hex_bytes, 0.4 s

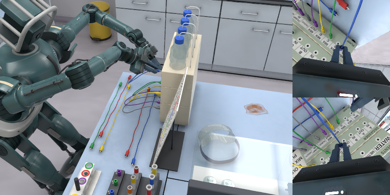R 40 866 1259, 77 61 19, 19 -50 84, 12. L 72 953 1392, 61 62 -50, 20 49 85, 12. Base. Camera 1048, 0 64 77, 100 0 0

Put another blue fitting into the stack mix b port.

8438308CE800800800FFF83E7C28BC8217F7815FFA800800800
